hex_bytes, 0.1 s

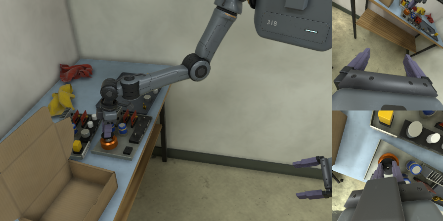R -283 834 976, -21 98 -8, -37 0 93, 27. L 395 767 638, -81 52 28, 15 -29 95, 94. Base. Camera 921, -2 60 80, 100 4 0

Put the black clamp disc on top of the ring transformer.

7E87FF84F8008008008DA800800800800800800000800800800
